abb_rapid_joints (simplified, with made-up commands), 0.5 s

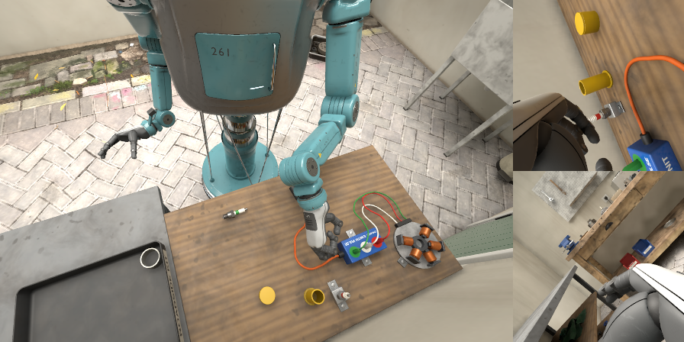R joints -35 4 5 76 54 61 71, 190 -433 744, 99 -17 1, -17 -98 -7, 96, tips 15 -12 123, 21 106 124, 4 106 125. L joints 33 12 -38 94 -25 -84 -13, 560 225 878, 22 80 -56, -90 38 20, 12, tips 17 -28 106, 18 -66 108, 7 -43 71. Torso joints 322. Base. Camera 661 -16 1460, -47 8 -88, 8 100 5
T_ROB_R: MoveAbsJ [-35.3,4.5,4.9,76.1,54.3,60.8,70.7], v10, fine, tool0;
T_ROB_R: g_MoveTo 96.0;
T_ROB_R: Set_thumb [15.0,-12.0,123.1];
T_ROB_R: Set_index [21.2,105.6,124.3];
T_ROB_R: Set_middle [4.0,106.3,125.3];
T_ROB_L: MoveAbsJ [32.8,11.9,-38.4,94.1,-25.0,-84.2,-12.6], v10, fine, tool0;
T_ROB_L: g_MoveTo 11.8;
T_ROB_L: Set_thumb [16.8,-27.8,106.3];
T_ROB_L: Set_index [17.6,-66.4,108.3];
T_ROB_L: Set_middle [6.5,-42.8,71.4];
Set_torso [322.0];
Set_base [0.0,0.0,0.0];

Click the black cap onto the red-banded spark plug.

T_ROB_L: MoveAbsJ [33.2,13.0,-22.8,103.6,7.5,-95.0,-25.8], v150, fine, tool0;
T_ROB_L: g_MoveTo 12.4;
T_ROB_L: Set_index [17.6,-66.0,107.3];
T_ROB_L: Set_middle [6.0,-43.4,74.6];
Set_base [0.1,0.0,0.0];
